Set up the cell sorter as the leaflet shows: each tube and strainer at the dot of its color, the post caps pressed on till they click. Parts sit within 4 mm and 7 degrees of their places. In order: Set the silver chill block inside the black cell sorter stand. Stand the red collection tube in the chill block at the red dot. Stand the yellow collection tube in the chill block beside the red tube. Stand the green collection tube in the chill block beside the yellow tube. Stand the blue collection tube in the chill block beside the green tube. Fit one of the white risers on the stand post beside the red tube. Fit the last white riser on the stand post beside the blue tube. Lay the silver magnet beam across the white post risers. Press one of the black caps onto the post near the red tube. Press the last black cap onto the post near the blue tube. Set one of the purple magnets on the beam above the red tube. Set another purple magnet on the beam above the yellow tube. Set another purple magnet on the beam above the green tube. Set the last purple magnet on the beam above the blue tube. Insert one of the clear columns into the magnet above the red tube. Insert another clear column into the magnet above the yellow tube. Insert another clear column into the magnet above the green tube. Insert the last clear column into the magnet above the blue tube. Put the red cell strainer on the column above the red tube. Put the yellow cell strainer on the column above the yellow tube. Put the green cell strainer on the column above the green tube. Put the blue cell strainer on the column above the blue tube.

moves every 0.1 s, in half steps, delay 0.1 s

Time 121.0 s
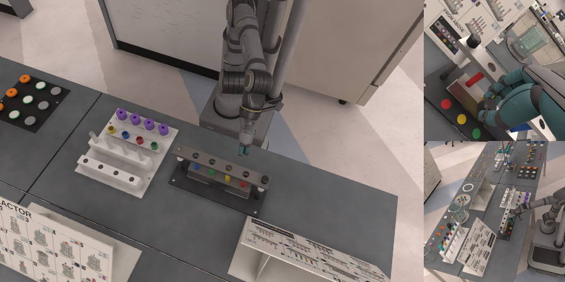C559 R527702362501600499468500405016t513525605i520552606m506553605e526659466

R359474504501512502500
R357478500501512502500
R357482498500510500500
R361486494500510500500
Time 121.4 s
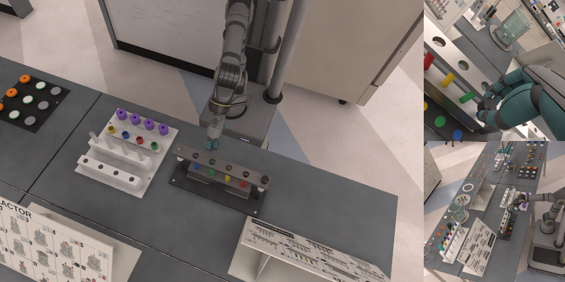C559 R504698363500600500461500408016t513525605i520552606m506553605e525659466

R371490490500508500500
R392496490501506502500
R418504490501504502500
R448506493
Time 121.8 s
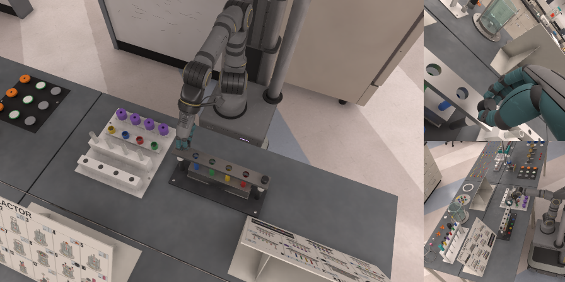C559 R483697362501600500458500409016t513525605i520552606m506553605e523657459

R472506496
R488502498
hold
hold
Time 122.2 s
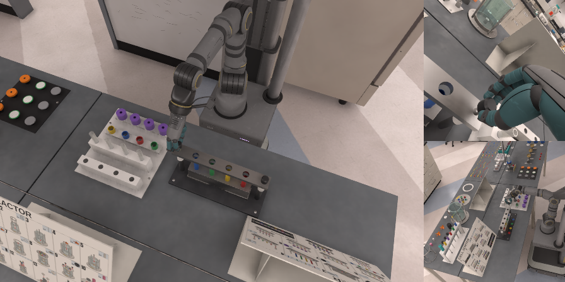C559 R478697361500600500457500410016t513525605i520552606m506553605e522657456

Rt501510497i499494498m499497498
R500504500496500502500t502517495i498491497m499493497
R500508500494500500500t503523491i498487495m499490495
R498510501m500491496
R498512501m500491496
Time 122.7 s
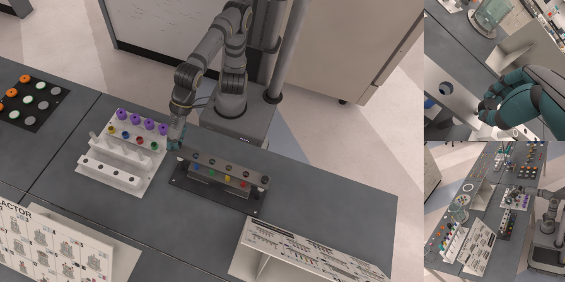C559 R479698361500600499457498410014t513526604i520552605m505553604e522657457

R498510501
R500510500t502521492m500490496
R500512500
R499512498
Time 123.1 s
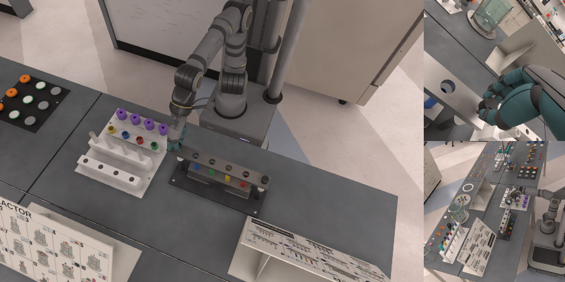C559 R479700362500600497457497410013t513527604i521551605m505553604e522657458

R497514499
R497514499
R497516499
R497520499
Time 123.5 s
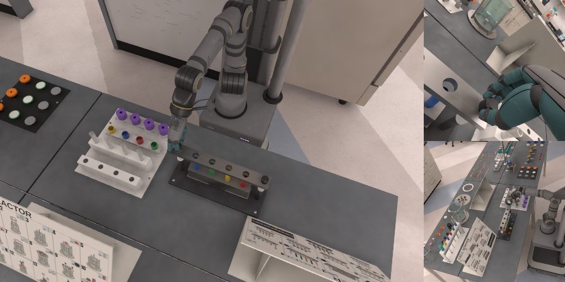C559 R479701362500600497457497410013t512527604i521551605m505553604e522657458

R497514499
R497516499
hold
hold
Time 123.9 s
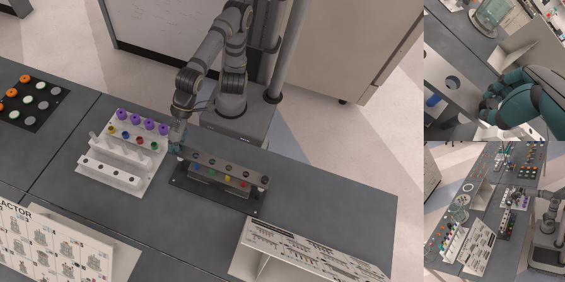C559 R479703362500600497457497410013t512526604i521551605m505553604e522657458

hold
R497506497t503517494i497491497m500493497
R497502497t501506498i499497499m500497499
R497500499t500499500i500501500m500501500
R497496499m500502500
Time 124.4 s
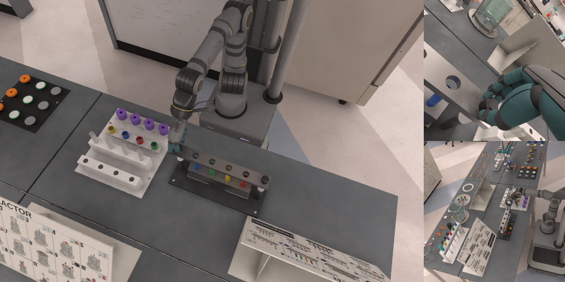C559 R479703362500600497457497410014t512525604i521551605m505553604e522657458

R497486499t500499500i500502500m500502500
R498474501t500499500i500502500m500503500
R494454507500502500500t500495500i500507500m500506501
R489444520502504499500t500489500i500512500m500511501
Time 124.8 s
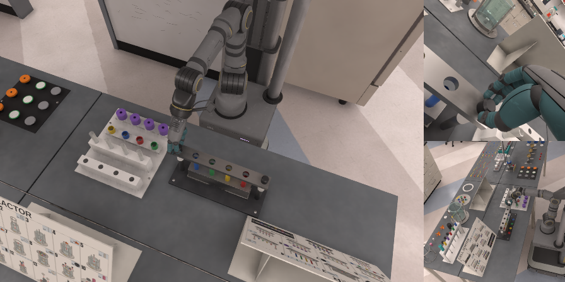C559 R478701362500600497457497410019t512523604i521553605m505555604e522657458

R472462548502510499500t500485500i499516500m500516501
R456496578502516499500t500483500i499517500m500517500
R446534600502522499500m500511500
R444558605502522499500m500505500e515518567
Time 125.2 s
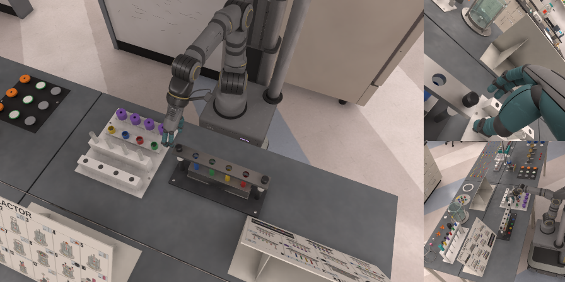C559 R475695368500600498453498412049t512509605i521570605m505571605e523657461

R447574602502522499500
R449584597502520499500
R452592589503520501500
R455600581504518500500
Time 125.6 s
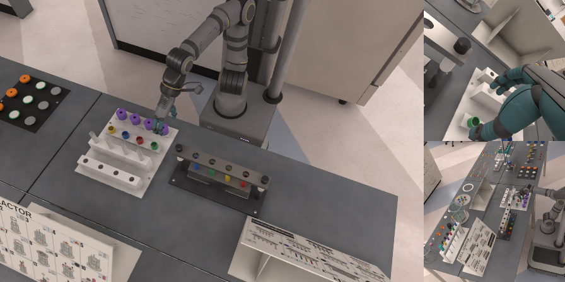C559 R466706386500600498442499419062t512502604i521576605m505576605e526661472

R464602565504514500500
R471600551502510499500
R482582531
R490562517500504500500
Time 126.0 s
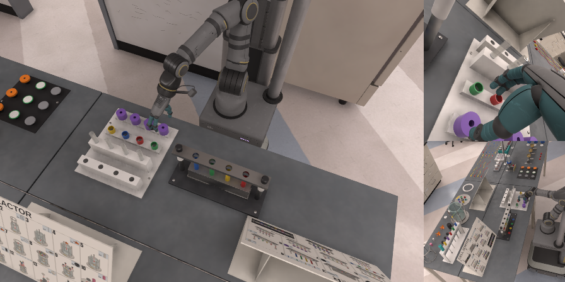C559 R460723398500600500435500424062t512502604i521576605m505576605e528662475

R496536506
hold
hold
hold
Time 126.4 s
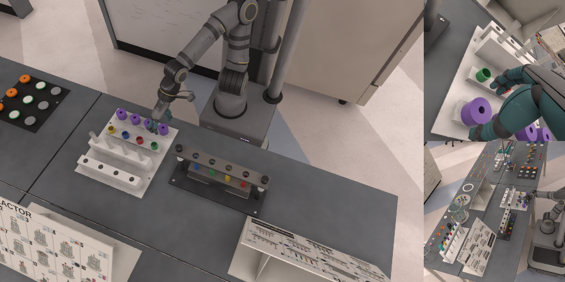C559 R459731400500600499434500425062t512502604i521576605m505576605e528661474

hold
R497514499t501505500i499495500m500495500
R497528499502500499500
R499536498t500505500i500495500m500495500
R499532498t500505500i500495500m500495500
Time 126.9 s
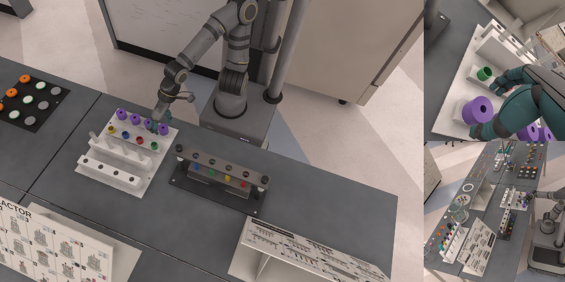C559 R459733400500600500434500425055t513505604i520572605m505573605e527661473

R500522500t500505500i500495500m500495500
Ri500495500m500495500
Rt500504500i500495500m500495500
R499500498t500504500i500495500m500495500
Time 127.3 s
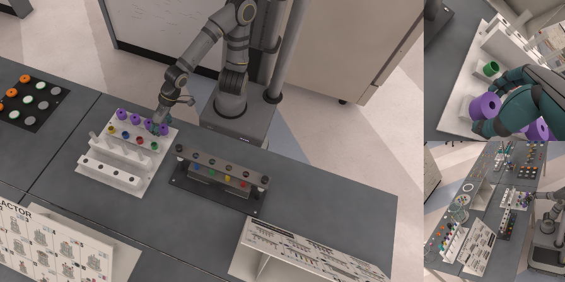C559 R459737400500600500434500425044t513510604i520567605m505567605e526660471

Rt500504500i500495500m500495500
Rt500504500i500495500m500495500
Rt500504500i500495500m500495500
Rt500499500i500499500m500494500
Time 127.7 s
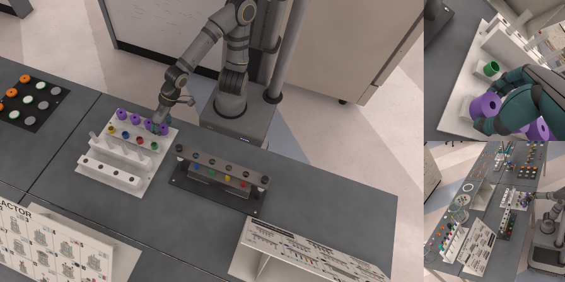C559 R459737400500600500434500425034t513514605i520561605m505561606e526660471

Rt500503499i500499499m500498499
Rt501509498i500497499m500497498
Rt501511498
Rt500508499
Rt500508499i499496499
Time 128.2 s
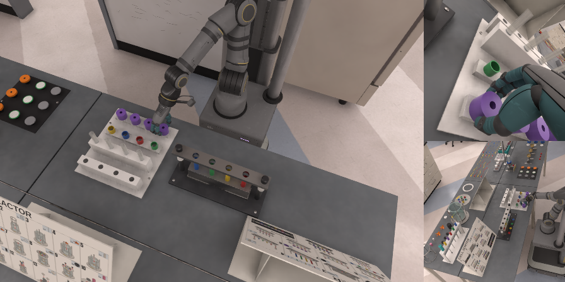C559 R459737400500600500434500425032t513515604i520560605m505560605e526660471

hold
Rt500507499
Rt500506500i500497500e513494484
Re520492470
Re527488461
Rm500498499e525490462
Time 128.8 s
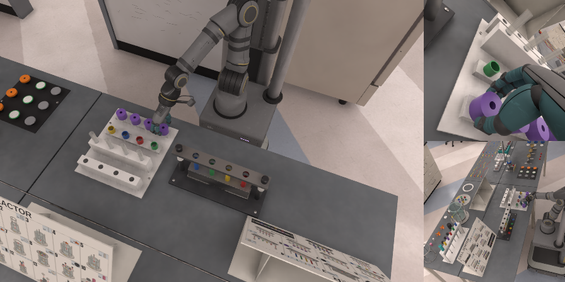C559 R459737400500600500434500425033t513515605i520560605m505560605e528660469

R499498498t500505499e524492464
R499480498e526498479
R503458497
R523432486502494504500
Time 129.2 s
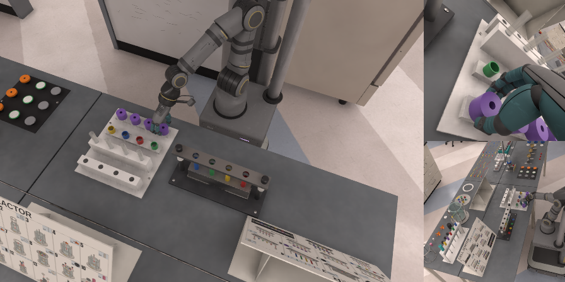C559 R459736400500600500434501425033t513515604i521560605m505560605e532658463

R550416473502490506500
R576412458503484507500t501507499i499496499m500496500
R593412447503482507500t501508499
R601418439506478508500e546520518
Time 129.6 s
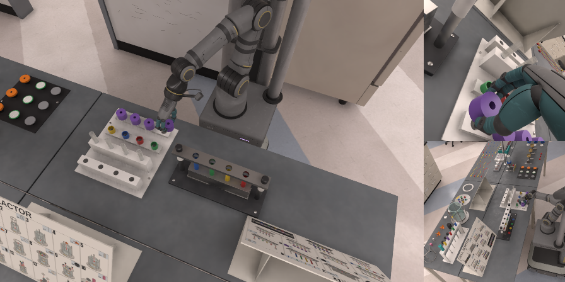C559 R467722395497600501438499421032t513515604i520560605m505560605e539661467

R605422435506478508500e548516502
R606428431506476508500
R606432426504476509500
R606434422504476509500
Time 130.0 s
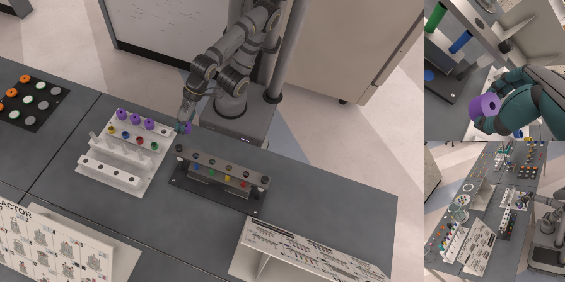C559 R484710385491600504449499414032t513515604i520560605m505559606e547664469

R606436420504476509500
R606440416503476507500
R603444413504474509500
R603450408504474509500
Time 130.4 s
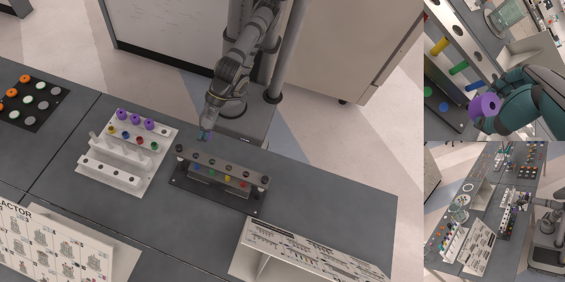C559 R501699372484599505461498408032t513515604i520560605m505559606e547663467

R602454406504474509500
R601460403504474509500
R597468400504474509500
R590488403504474509500
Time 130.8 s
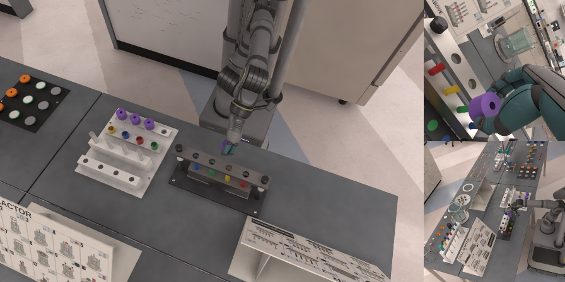C559 R518692356478597505475499403032t513515604i520560605m505559606e542659458

R579508409503478507500
R557524433502484504500
R535532458499490503500
R514528481
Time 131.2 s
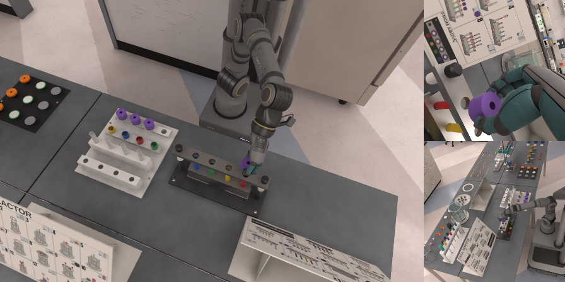C559 R531693342473596505486501401032t513515604i520560605m505559606e531656444

hold
hold
hold
hold
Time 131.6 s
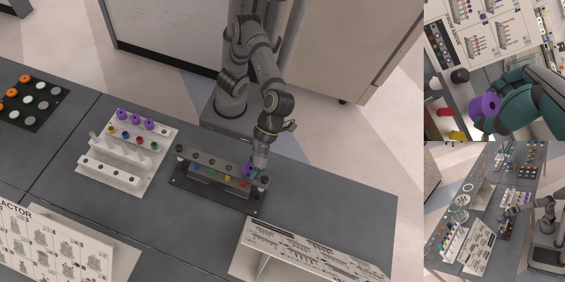C559 R532696341472596504488500401032t513515604i520560605m505559606e530656442

R497500499502498504500
R497502497500498511500
R497506497500498515500
R497510499
R498510501500500506500
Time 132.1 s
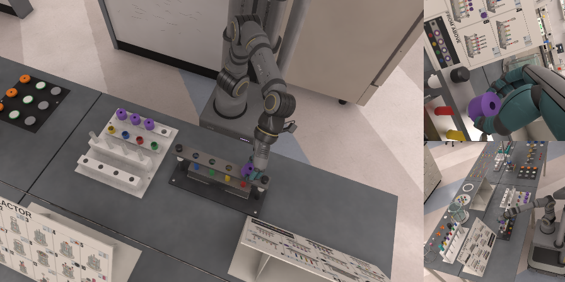C559 R532697340468595503489500401032t513515604i520560605m505559606e529656441

R500508500
R502504499
R504504498498500496500
R500504500499500487500
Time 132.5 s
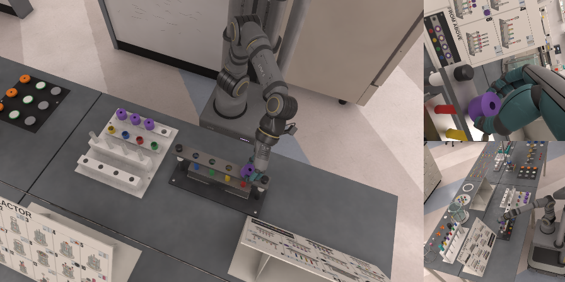C559 R532698340465594504489500401032t513515604i520560605m505559606e529656441

R494504500497500477500
R486506502498500468500
R484506502495500467500
R484508502495500467500
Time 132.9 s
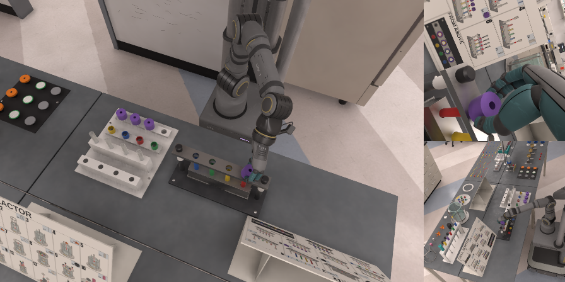C559 R532700340475597503489500401032t513515604i520560605m505559606e530656443

R486506502495500472500
R491504499
hold
R497502499501502497500
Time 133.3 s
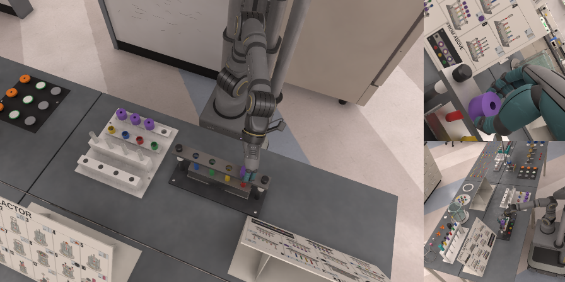C559 R530701341491600500489499401032t513515604i520560605m505559606e532656445

hold
hold
hold
R497500499e511502500
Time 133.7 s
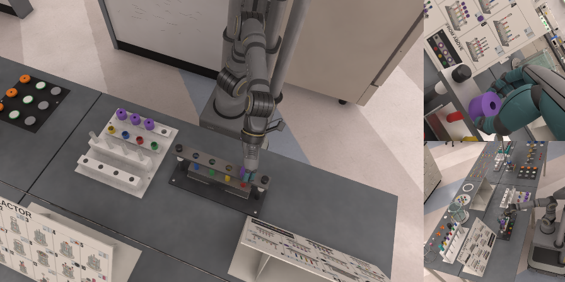C559 R530701341492600500488499401032t513515604i520560605m505559606e532656445

Rt499507499e524504501
Re537506500
Re545508499
Re553510498
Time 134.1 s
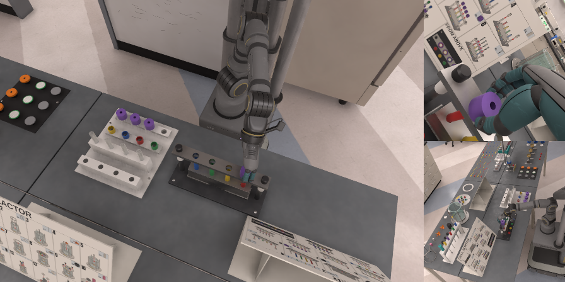C559 R530701341492600500488499401032t513515604i520560605m505559606e535657445

Re560514495
Re566518492
Re569524489
R497502499e571530484
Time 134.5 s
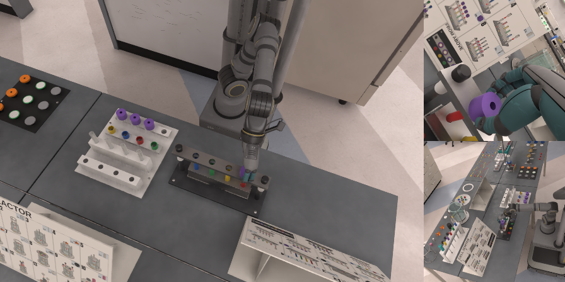C559 R530701341492600500488499401032t512515604i520560605m505559606e544659444

Re572536479
Re572540475
Re572544470
Re570550465
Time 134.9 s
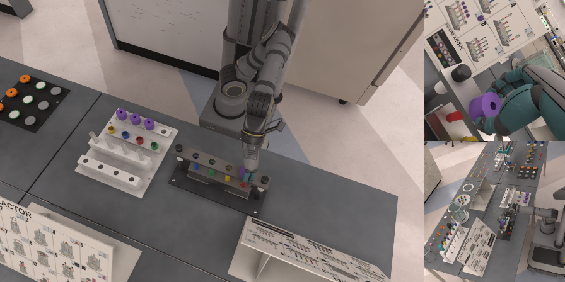C559 R530701341492600500488499401032t512515604i520560605m505559606e556664441

Re566556460
Rt500504500i500498500m500498499e552550464
Rt500501500i500500501m500500501
R497500499t500499500i500501500m500501500
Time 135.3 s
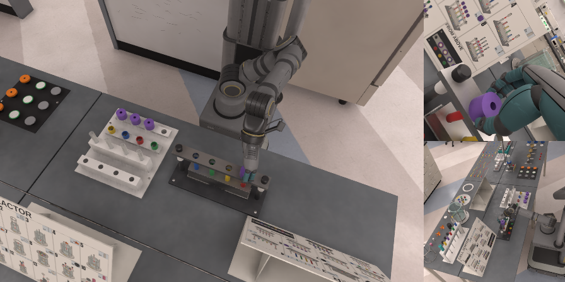C559 R530701341492600500488499401033t512514605i520560605m505559605e567673435

R498498501t500499500i500502500m500502500
R498490501t500498500i500503500m500503500
R500478500t500497500i500503500m500503500
R496462506t500492500i500509500m500511500
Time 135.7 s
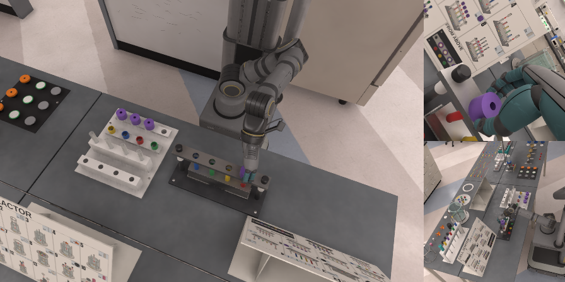C559 R530700341492600500488499401037t512512605i520562606m505562606e568674434

R486446519499504498500t501489500i500513500m500514500e492494501
R468446543499508498500t501492500e497494514
R447460571499514498500e508502525
R428484594501520497500t500499500e526518522
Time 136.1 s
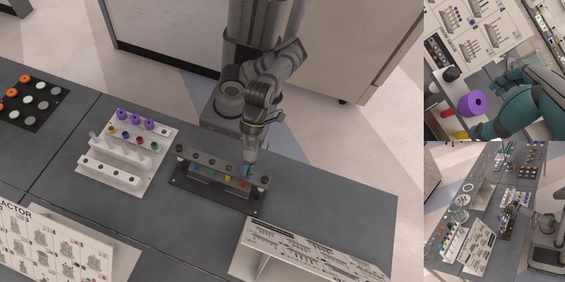C559 R528692345493600500485499401060t513503605i520575606m505575606e567673435

R417502603501524497500i500501500e536532509
R411516604501524497500e534536499
R407522601499524498500e523526499
R402530599499524498500e511512500
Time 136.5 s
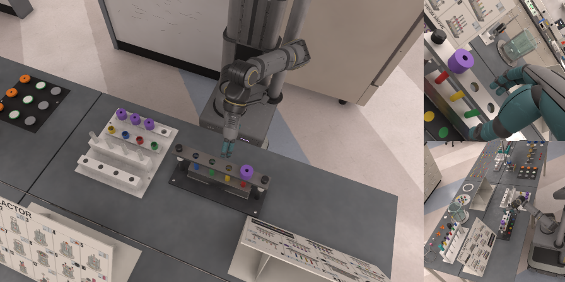C559 R515692361494600500473499404061t513502605i520576606m505576606e572677437

R398534594501524497500e502502499
R396538590501524497500e493494492
R394542584501524497500e484486487
R391544582501526497500e476480484
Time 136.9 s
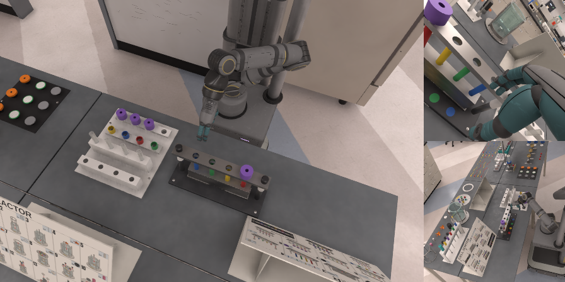C559 R499698377496600500460499408061t513502605i520576606m505576606e573678437

R388546576501526497500e468472479
R386550570501524497500e456466477
R387552566499524498500e446458479
R385554562499524498500e434454482
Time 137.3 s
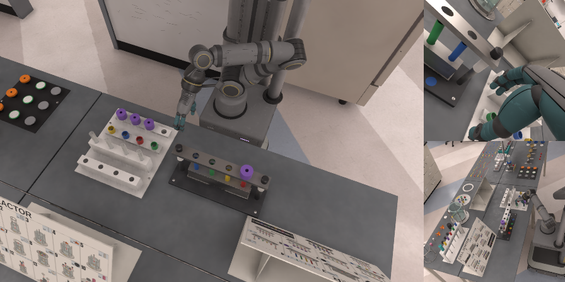C559 R481706390498600501448500415061t513502605i520576606m505576606e568674435

R385556558499524498500e425450485
R383562552500522500500e413450493
R385568547500522500500e403450501
R391570540500520500500e399456511
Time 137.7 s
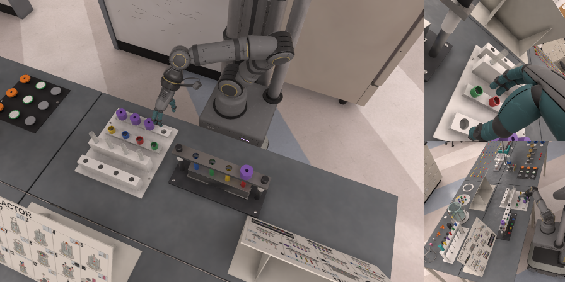C559 R462715399500600500437500422061t513502605i520576606m505576606e556666432

R403572533500518500500e399462518
R424568525500514500500
R448558515
R471542508501506502500
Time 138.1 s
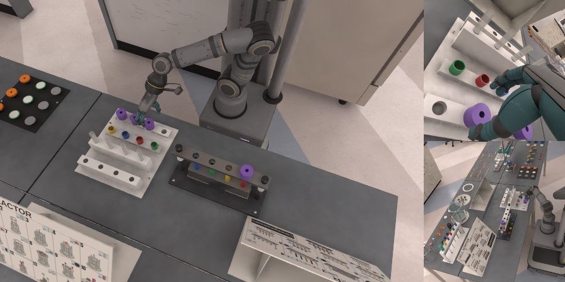C559 R447727405501600500430500429061t513502605i520576606m505576606e539659435

R487524501
hold
hold
hold
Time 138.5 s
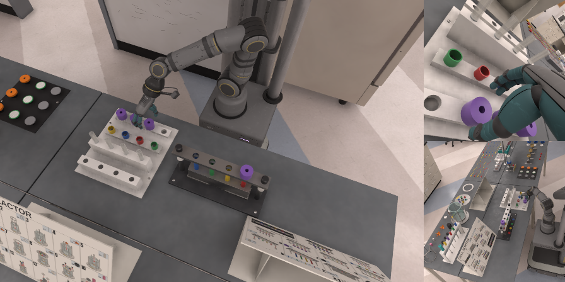C559 R445731405500600500429500430061t513502605i520576606m505576606e534657437

hold
R499514498t500504500i500496500m500495500
R499526498
R500534500t500504500i500496500
R500532500t500504500i500496500m500495500
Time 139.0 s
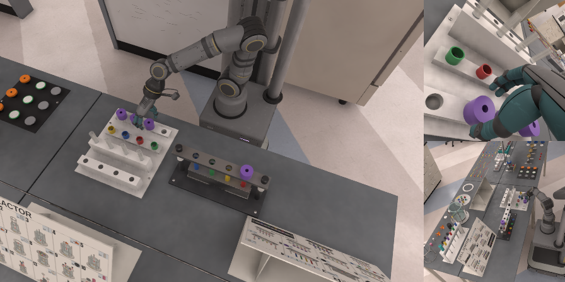C559 R445733405500600500429500430055t513505605i520573606m505572606e533657437

Rt500504500i500496500m500494500
Rt500504500i500496500
R497502499t500504500i500495500m500494500
Rt500504500i500495500m500494500
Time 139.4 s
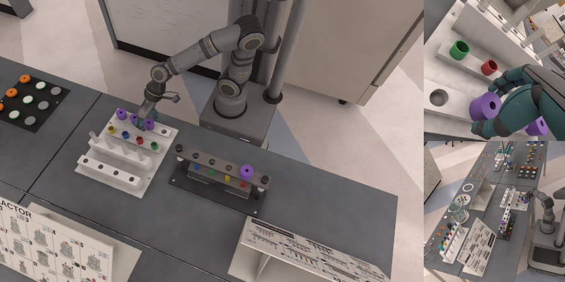C559 R445737405500600500429500430045t513509605i520568606m505566606e531657438

Rt500504500i500495500m500494500
Rt500504500i500494500m500494500
Rt500504500i500494500m500494500
Rt500499500i500494500m500498499
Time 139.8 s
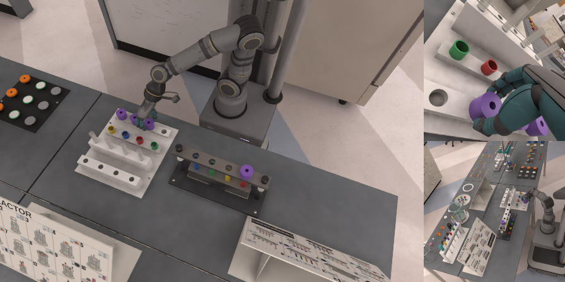C559 R445737405500600500429500430035t513513605i520561606m505560606e531657438

Rt500499500i500494500
Rt500505499i500498499m500496498
Rt501511499i499497499m500494499
Rt501512499m500494499
